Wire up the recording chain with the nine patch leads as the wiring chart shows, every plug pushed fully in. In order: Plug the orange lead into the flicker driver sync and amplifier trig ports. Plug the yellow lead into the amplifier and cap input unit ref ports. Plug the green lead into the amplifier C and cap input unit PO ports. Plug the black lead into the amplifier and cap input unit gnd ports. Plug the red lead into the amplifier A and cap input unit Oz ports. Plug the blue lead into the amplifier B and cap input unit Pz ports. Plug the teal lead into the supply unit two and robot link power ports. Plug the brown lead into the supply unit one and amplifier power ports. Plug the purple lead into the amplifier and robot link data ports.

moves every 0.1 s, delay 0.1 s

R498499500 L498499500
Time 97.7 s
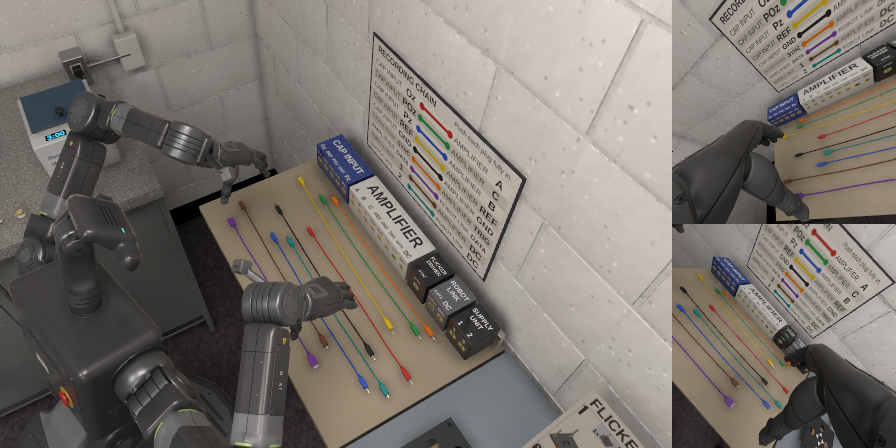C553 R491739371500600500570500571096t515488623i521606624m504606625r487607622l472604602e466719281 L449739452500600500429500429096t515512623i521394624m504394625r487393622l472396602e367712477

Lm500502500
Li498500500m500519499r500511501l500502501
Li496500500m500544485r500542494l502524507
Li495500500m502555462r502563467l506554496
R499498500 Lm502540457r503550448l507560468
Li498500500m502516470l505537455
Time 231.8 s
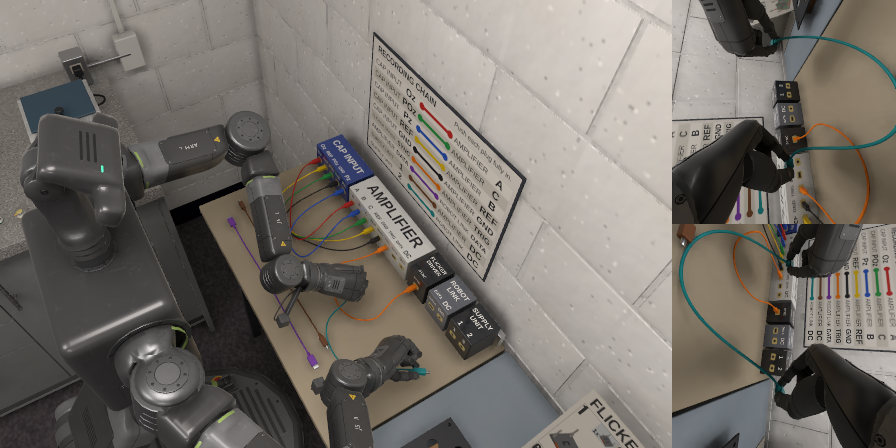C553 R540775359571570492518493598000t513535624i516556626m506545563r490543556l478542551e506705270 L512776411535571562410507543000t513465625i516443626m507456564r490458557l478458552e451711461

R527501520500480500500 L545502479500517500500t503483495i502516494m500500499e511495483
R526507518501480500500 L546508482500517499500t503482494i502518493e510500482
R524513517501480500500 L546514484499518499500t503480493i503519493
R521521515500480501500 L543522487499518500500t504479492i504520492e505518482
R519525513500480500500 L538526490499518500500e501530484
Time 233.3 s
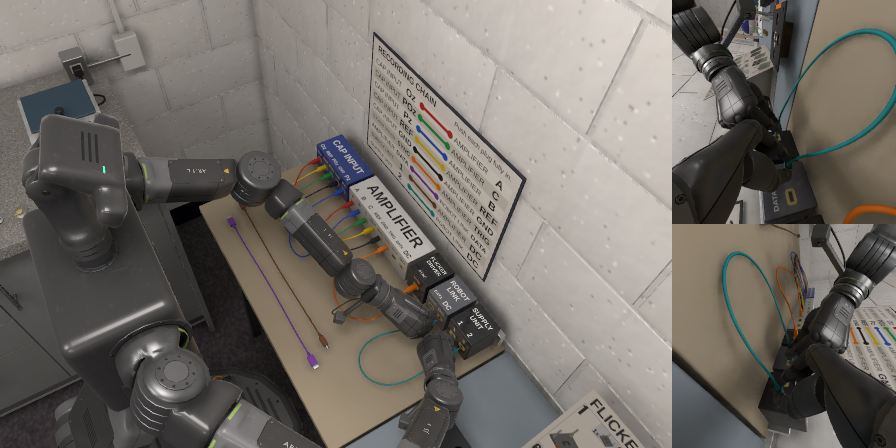C553 R562793375559570540450493586001t514535624i517556626m506545563r490543556l478542551e511717283 L552793394563571531450507586000t509464625i517444626m507455563r490457556l478458551e455725445

hold
L499499500499499500500
R499499501500501500500 L500500499499494499500e496514495
R500499502500502500500 L500500498498490498500e492525492
R499500503501503499500 L499501498498488497500i502512496e490531488
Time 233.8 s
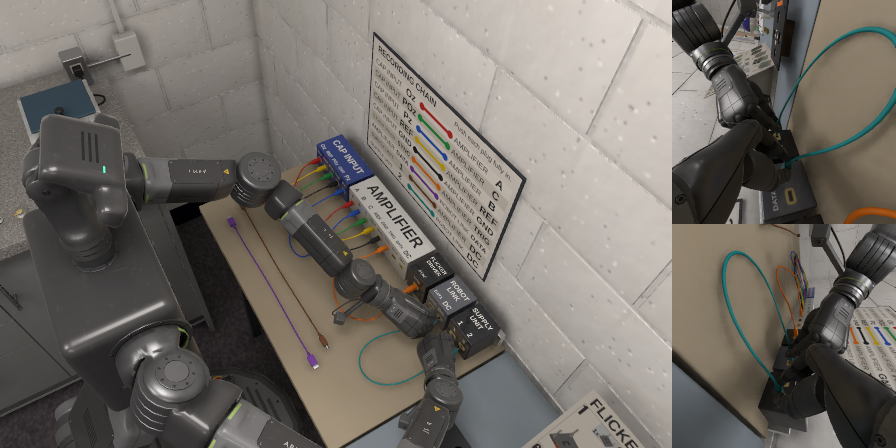C553 R562793375559570539451493587001t514535624i517556626m506545564r490543556l478542552e511717283 L552793394563571533447507585000t508464625i516443626m507455564r490457557l478458551e455727445

L500500499498489497500t504489497i501511497
R499500501 Lt504487496i502512496
R501499501 L500498501500498499500t504489497i501510496e498506496
R502499502 L502499503e498505496
R503498504 L504499504e499505495
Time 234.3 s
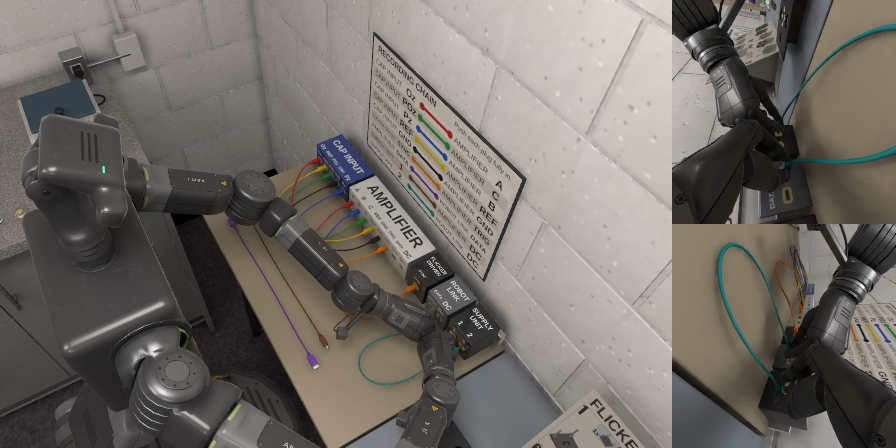C553 R563793376561570538453492588001t514535624i517556626m506545564r490543556l478542552e511718283 L552794393560570540436511576000t507463624i517444626m507455564r490457557l478458551e451736441

R504498504 L504498503e500503495
R504499503500501500500 L503498502t505488497i502511497e500503496
Rt502511497i501489496 L502499502t504486496i502513496
Rt501513496i501487495 Lt503484495i502514495m500500499r500500499
Rt502514496i502485495m500500499l500500499 L501499502t502482494i502516494
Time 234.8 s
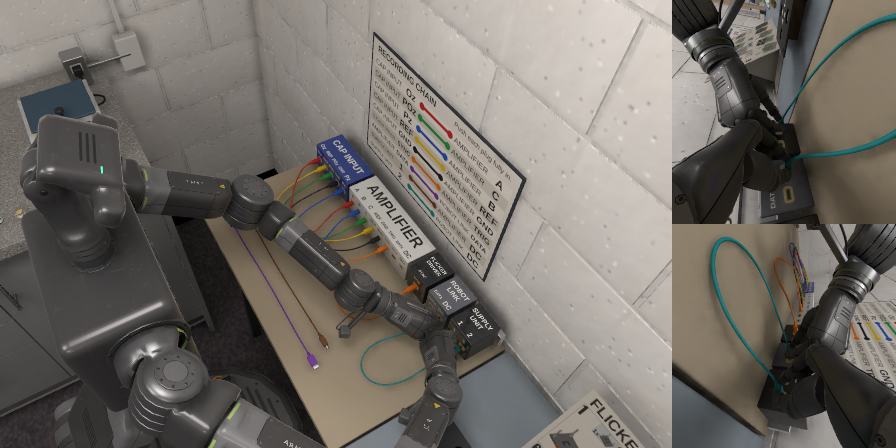C553 R564793377561570538454492588001t515535624i517557626m506545564r490543556l478542552e511718284 L554794394560570540436511576000t508464625i517444626m507455564r490457557l478458551e451738440

Rt502516495i503484494 Lt502480493i502517493
Rt502518494i503482493 Li503518492
Li503518492
R501498501i502481493 Lt505480493i501516493
Lt509485496i496508497
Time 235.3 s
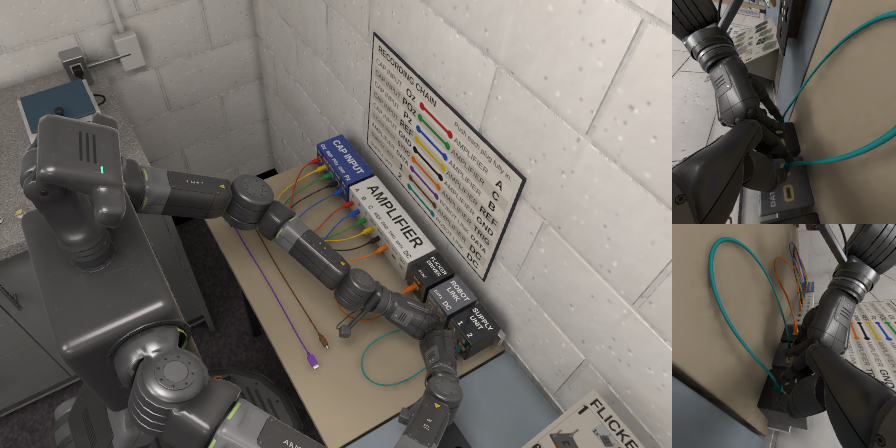C553 R564793377561570538454492588001t515535624i517556626m506545563r490543556l478542551e511718284 L554794395560570540436511576000t503461623i521448625m507455563r490457556l478458551e451738440

Rt502522492i502478490 Lt516485496i499512494
R501499502t503528488i500473486
Ri501472485
R504498503t506529487
R506498502
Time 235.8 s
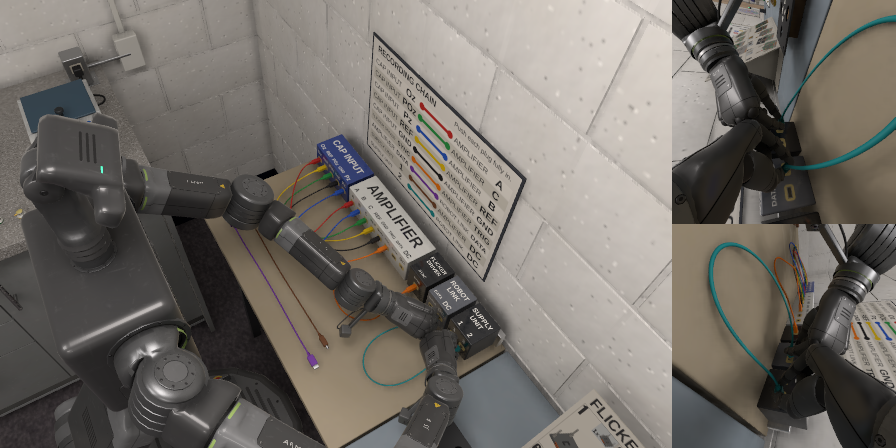C553 R564793377561570538454492588000t513535624i516555626m506545563r490543556l478542551e512718284 L554793395560569540436511576000t501458621i521452624m507455563r490457556l478458551e451738440

R506499502
R506499502t504528488
hold
hold
R506498502t505533484i506468482
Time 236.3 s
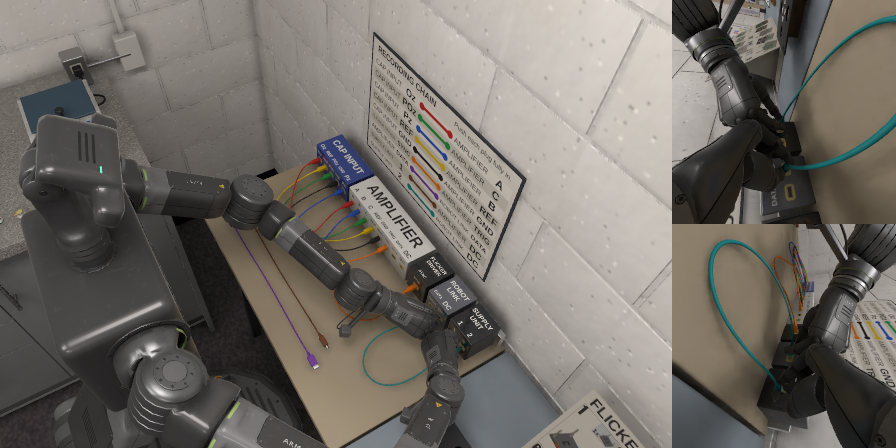C553 R564793377560570538453492588000t514536624i517556626m506545563r490543556l478542551e512718285 L554793395560569540436511576000t501458621i522452624m507455563r490457556l478458551e451738440

R507498503t506536482i507465479
R508498503t506536481i507464478
R508498503i507464479
R509498503
R509498503 Lt515491499i497506498
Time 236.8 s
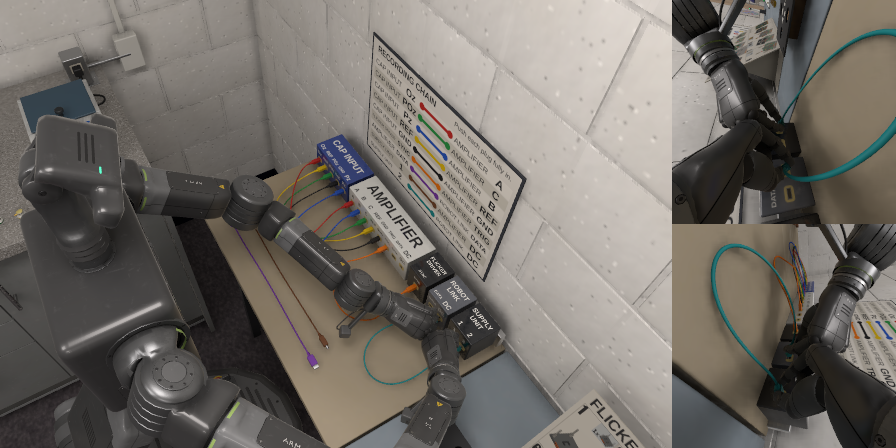C553 R565793378560570538453492588000t515536624i517555626m506545563r490543556l478542551e512718286 L554794394560569540436511576000t501457621i521452623m507455563r490457556l478458551e451738439

R509498503 Lt514496501i496502500
Li497503499
R507498502 Lt515492500i499506498
Lt515488498i501508497
Lt513489498i501507497
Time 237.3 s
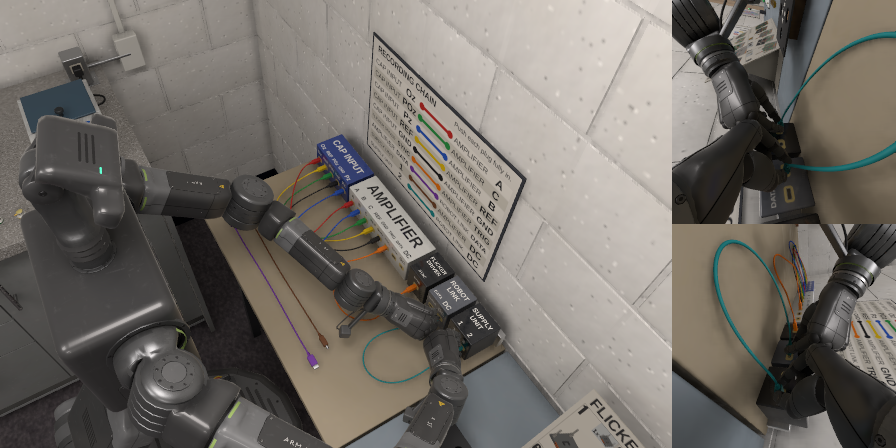C553 R566793378560570538453492588000t514536624i517556626m506545563r490543556l478542551e512719286 L554794394560570540436511576000t502463624i517447626m507455563r490457556l478458551e451738440

Lt511488498
hold
R507498502 Lm500500501
hold
R505498501t503519493i503480492
R501497500t499500500i500499500 Lt509488497
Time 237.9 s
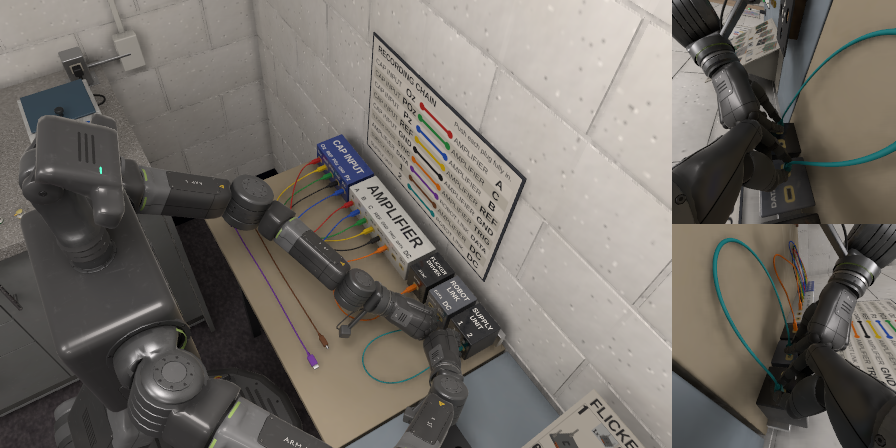C553 R566793378560570539453492588000t514536624i517556626m506545563r490543556l478542551e512719286 L554794394560570540436511576000t503463624i517447625m507455564r490457556l478458551e451738440

R499497500t500499500i500501500 Li501510497
Rt501499500i501501500 Lt509486496i501511496m500500499
Rt500499499i500501499 Lt509484496i501513495
Rt500498499i500502499 Lt509482495i501514494
Rt500493500i499508499m500498503r500498503l501499503 Lt510481495i502515494
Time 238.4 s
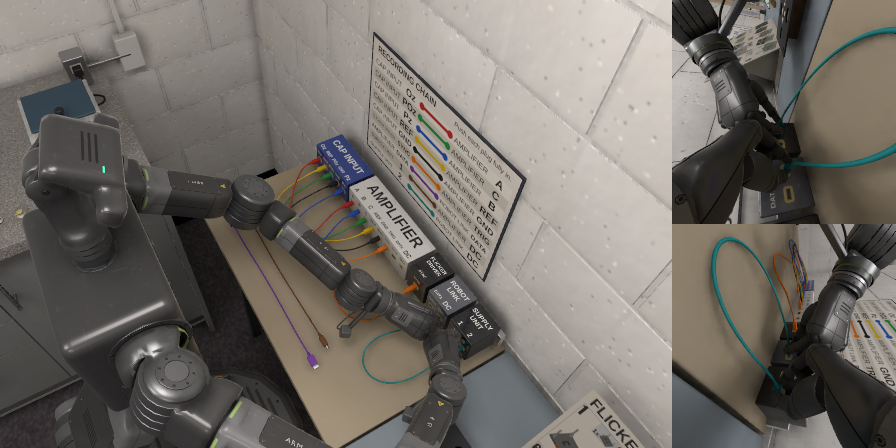C553 R566793378561570538454492588003t514533624i517558627m506545563r490543556l478542551e512718285 L554794394560570540436511576000t502463623i518448625m507455563r490457556l478458551e451738440

Rt500494501i498508499m500499504r500499503l500499503 Lt511479494i503516493
Rt501498501i499505500m500499507r500498507l501498505
Ri499500500l500500503 Lt513481495i501513494
Rr500500504l501499505
Rm500500502r500500502l501499503 Lt518482495i502513494
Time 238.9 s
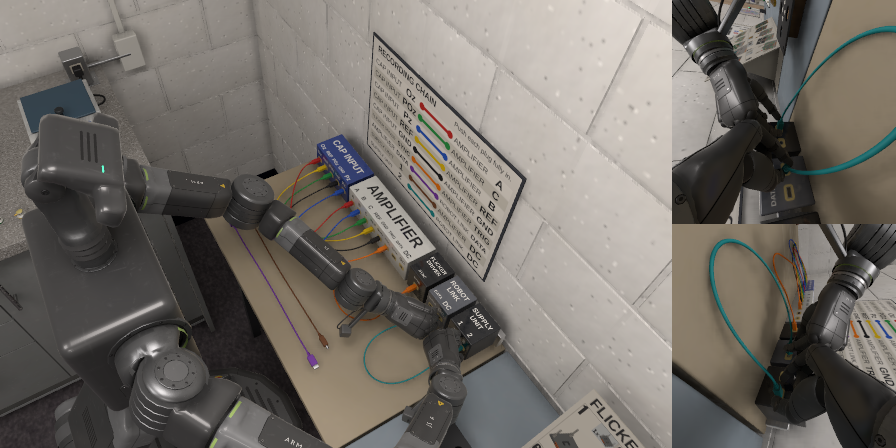C553 R566793378561570538454492588012t515528624i515567625m506543568r490541562l478540555e512718285 L554794395560570540436511576000t499460622i519451624m507455563r490457556l478458551e451738440

Ri500499500m500500502r500500502l501499503
Rm500500502 L499500499
Rm500500502r500499501 L497500497
Rm500500502 L495501497
Rm500500502 L496501497
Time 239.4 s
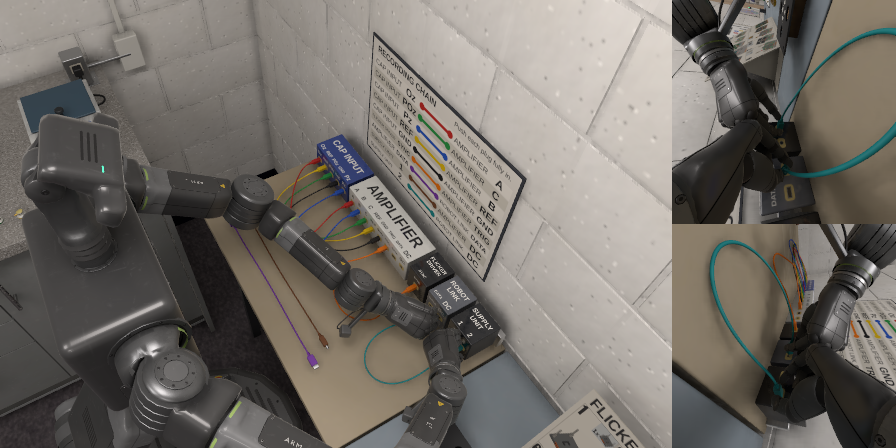C553 R566793378561570538454492588010t515529624i515565625m507543572r490541565l479539559e512718285 L554794395560569540436511576000t498460622i518452624m507455563r490457556l478458551e451738440

Lt517486498i501508497
Lt517492500i500503499
R498498501 Li500502499
Li500504499
hold
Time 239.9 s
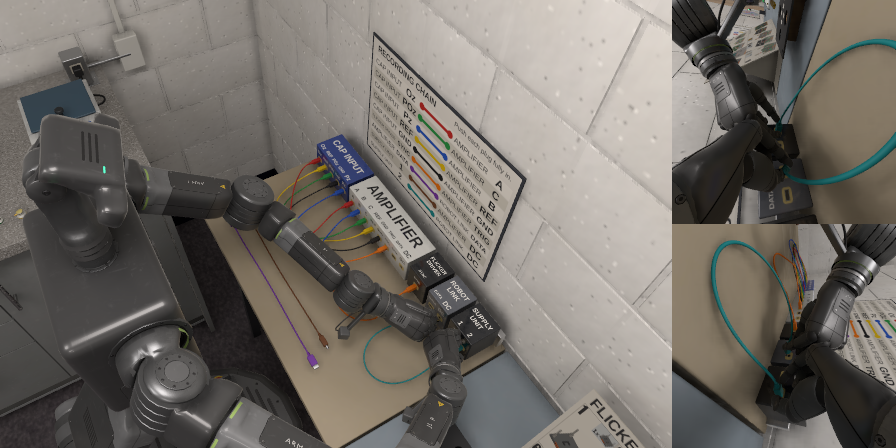C553 R566793378561570538454492588010t515529624i515565625m507543574r490540566l479539560e512718285 L553794394560570540436511576000t499460622i518451625m507455563r490457556l478458551e450739440

Lm500500501
Lt512490499
hold
Lt509487497
L498498500
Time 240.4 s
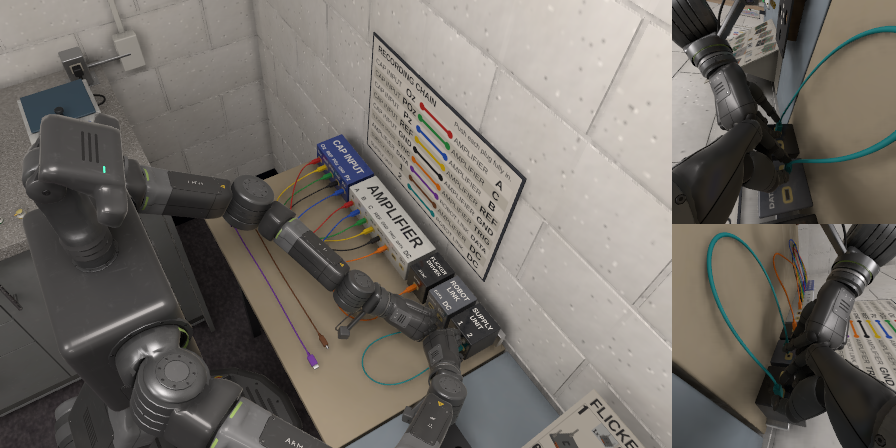C553 R566793378561570538454492588010t515529624i515565625m507543574r490540566l479539560e512718285 L553794394560570540436511576000t504465624i517447626m507455564r490457556l478458551e450739440

L497498499
L494498498
L491499496
L487500494500501500500
L482504491501504501500
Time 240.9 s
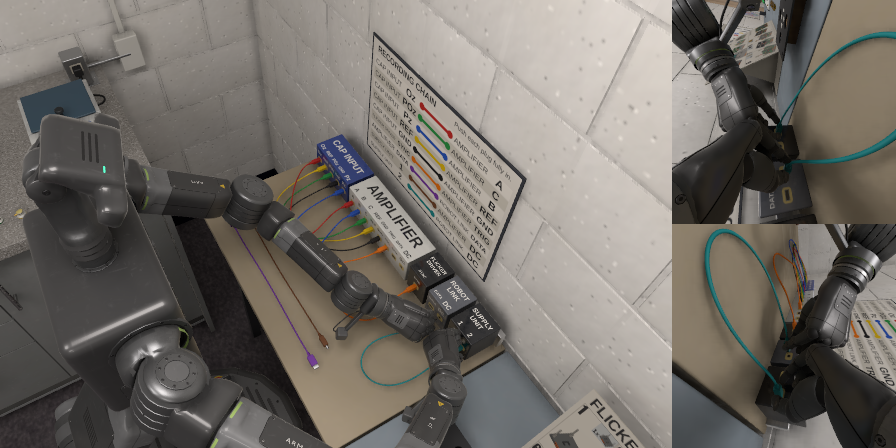C553 R566793378561570538454492588010t515529624i515565625m507543574r490540566l479539560e512718285 L551794393560570540436511576000t504465624i517447626m507455564r490457556l478458551e450740441

L477509489501506502500
L474512488501508502500
L474513487501508501500
L480511490501508501500
L487508494501506501500
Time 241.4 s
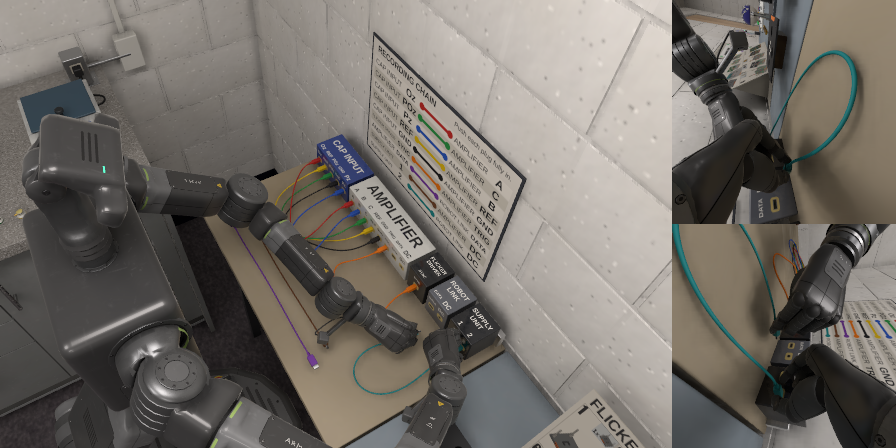C553 R566793378561570538454492588010t515529624i515565625m507543574r490540566l479539560e512718285 L542798388562570535443509582000t504465624i517447626m507455564r490457556l478458551e446743445

L493504498501504501500
L496502499
L498500500500501500500
hold
hold
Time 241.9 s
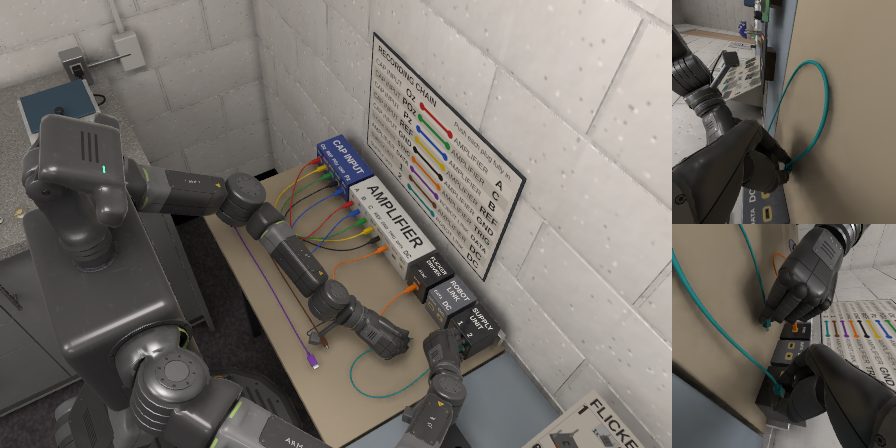C553 R566793378561570538454492588010t515529624i515565625m507543574r490540566l479539560e512718285 L538801385563571531450507586000t504465624i517447626m507455564r490457556l478458551e445743446

hold
Lt505491499i501506498
Lt501498500i500501500
Lt501501500i500499500
Li499497501
Lt502501500i499496501
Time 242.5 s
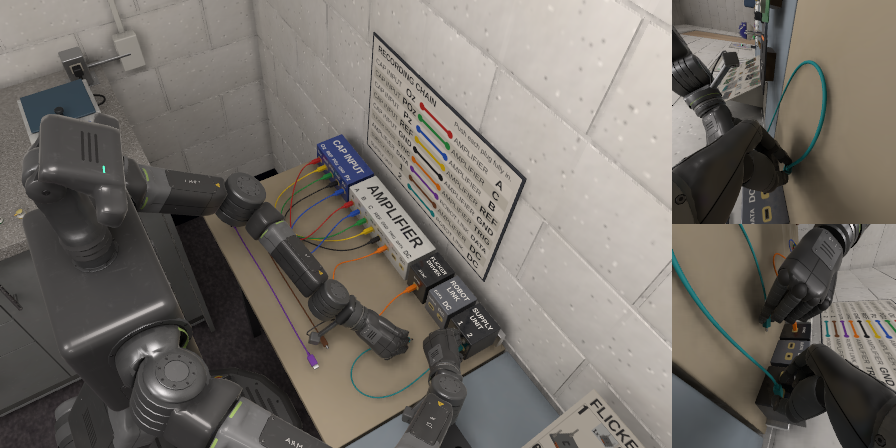C553 R566793378561570538454492588010t515529624i515565625m507543574r490540566l479539560e512718285 L538802385563571531450507586000t502467624i517448626m507455564r490457556l478458551e445743446

Lt501501500i499495501
Lt504505500i498488501m500501503r500501502l500501501
Lt508508500i499485500m500501506r500500504l501503503
Lt509505500i499487500m500500506r500501504l501502505
Lt507500500i500494499m500500506r500502506
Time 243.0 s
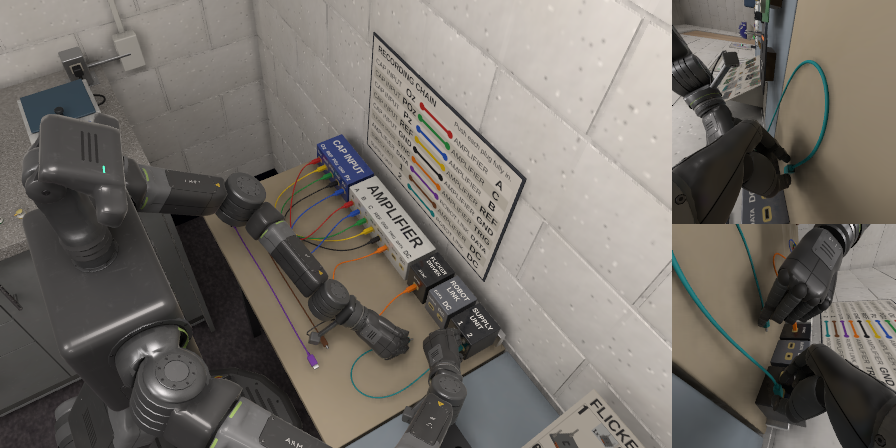C553 R566793378561570538454492588010t515529624i515565625m507543574r490540566l479539560e512718285 L538801385563571531450507586010t507472624i515438628m507456567r490458558l478460552e445743446

Lt504498500i500501498m500501504r500502505l500500502
Lm499500503r500501504l500500502
L498496500
L495487498t501499500r500500502l501500502
L493481497m500500501e504489507
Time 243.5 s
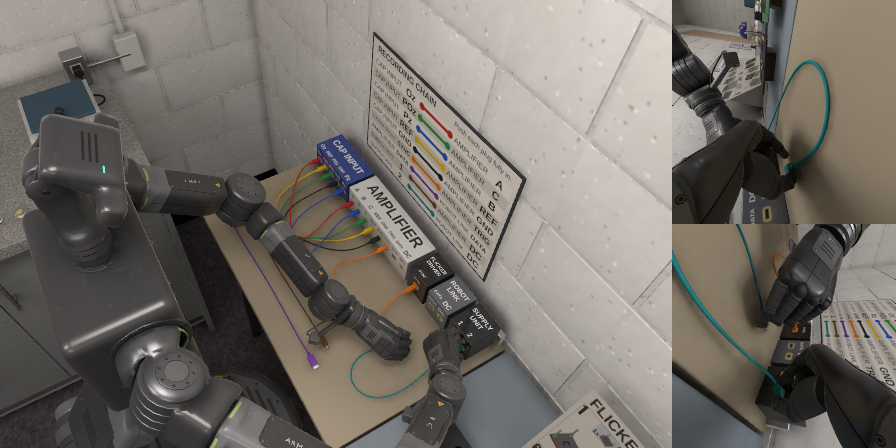C553 R566793378561570538454492588010t515529624i515565625m507543574r490540566l479539560e512718285 L538801385563571531450507586011t514472624i515435625m506456574r490460565l478461557e445743446

L494485497l500500502e504490505
Le503495502
Ll500500501
hold
hold
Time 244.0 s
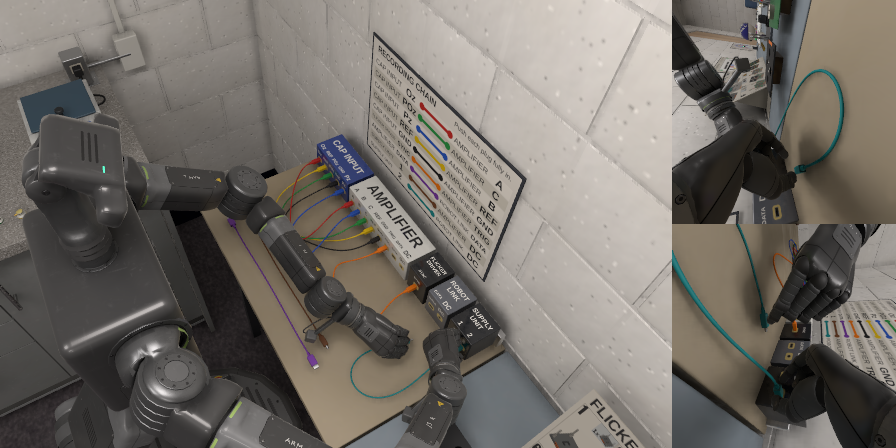C553 R566793378561570538454492588010t515529624i515565625m507543574r490540566l479539560e512718285 L536796384563571531450507586011t515472624i515435625m506456574r490460566l478461559e446740448

hold
L500499503500506500500
L501499505500512500500
L502499509500515500500
L501499508500515500500
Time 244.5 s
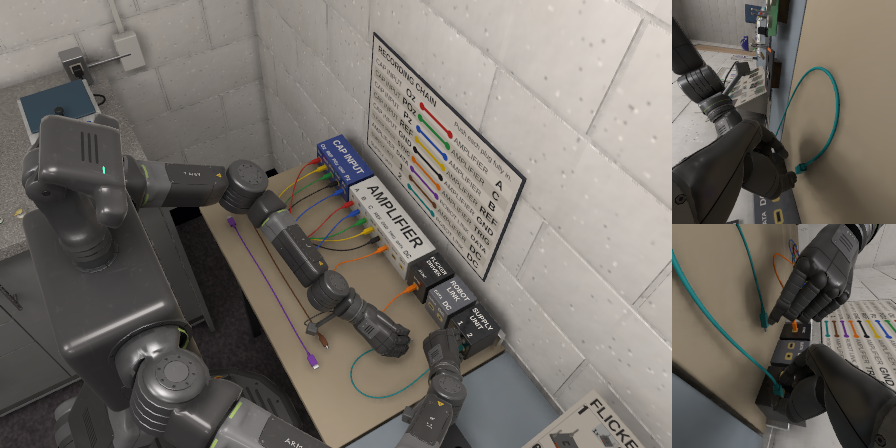C553 R566793378561570538454492588010t515529624i515565625m507543574r490540566l479539560e512718285 L537796385566571525459507591011t515472624i515435625m506456574r490460566l478461559e446738450

L501498507500514500500
L500498505500512501500
L499499503500508501500
L499499502499505500500
hold
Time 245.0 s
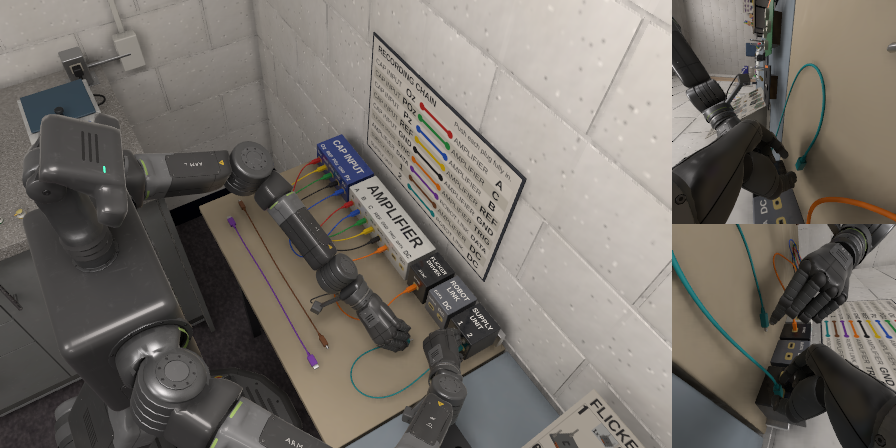C553 R566793378561570538454492588010t515529624i515565625m507543574r490540566l479539560e512718285 L537796387570571511478506597011t515472624i515435625m506456574r490460566l478461559e450727454

hold
hold
L498506500
L498513499501500500500
L498514499
L498510499
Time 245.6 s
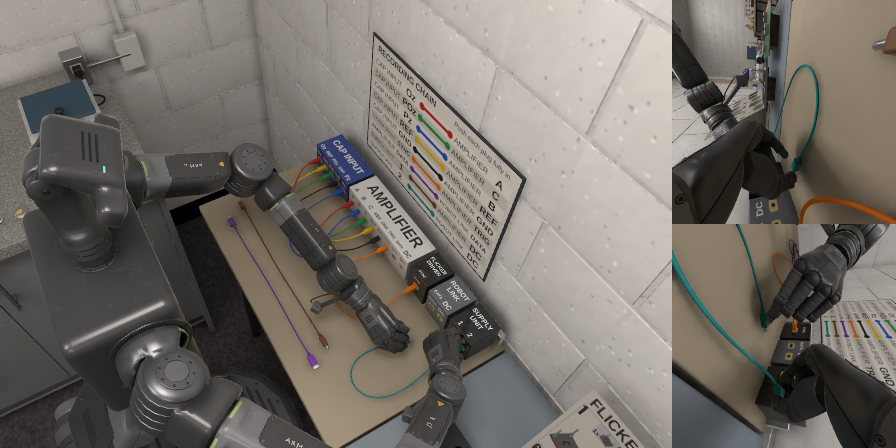C553 R566793378561570538454492588010t515529624i515565625m507543574r490540566l479539560e512718285 L537799387570571510479507598011t515472624i515435625m506456574r490460566l478461559e450729453

L498505501500499499500
L498502500
Lt502500500
hold
Lt503497500i500502500
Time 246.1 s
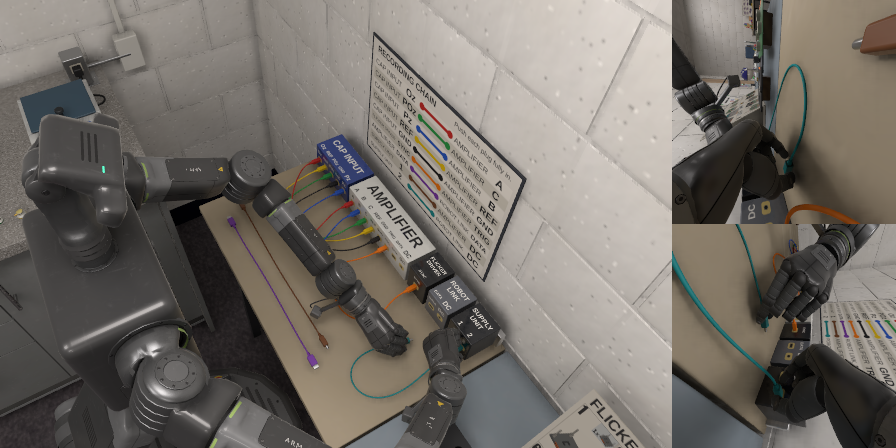C553 R566793378561570538454492588010t515529624i515565625m507543574r490540566l479539560e512718285 L537802387570570511478506597010t512471624i515435625m506456574r490460566l478461559e449732452

Lt503495500i500504500
hold
Lt502495500i500504500
Lt502495500i500504500
L499500500t503495500i501504500
Lt503494500i501505500
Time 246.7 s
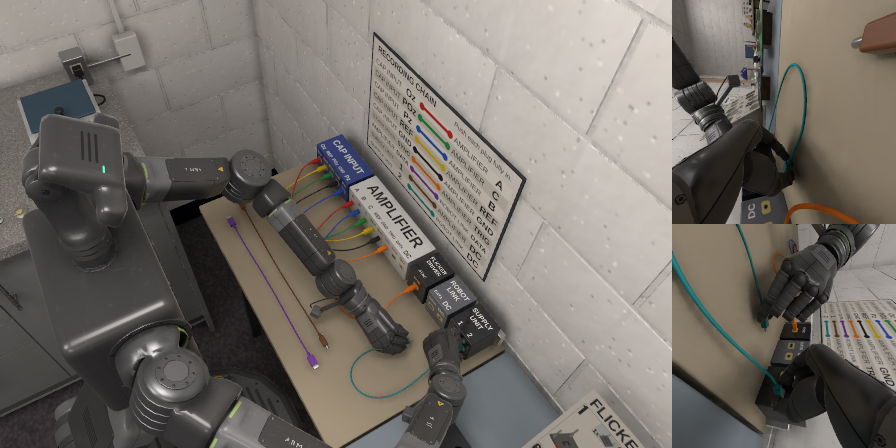C553 R566793378561570538454492588010t515529624i515565625m507543574r490540566l479539560e512718285 L537802387570570511478506597004t512467624i515439625m506456574r490460566l478461559e449732452

Li501505500
Lt502496499i500504499
Lt503490496i502510496m500500498r500500498l501500499
L499501501t504484494i503516493m500500497r500500497l501500497
Lt503482494i503517493m500500497
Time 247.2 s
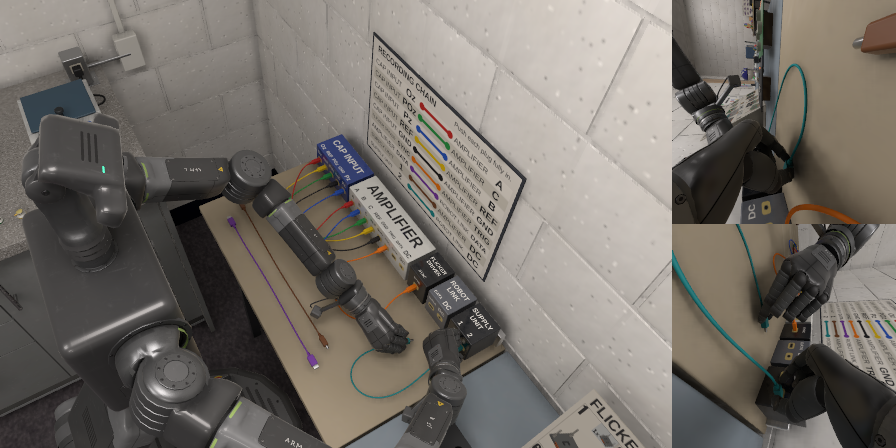C553 R566793378561570538454492588010t515529624i515565625m507543574r490540566l479539560e512718285 L537802387570570511478507597001t513464625i516442626m506456574r490460566l479461559e449732452

Lm500500497r500500497l501500497
Lm500500497r500500497
Lt503484494m500500497r500500497l500500498
Lm500500497r500500497l500500498
hold
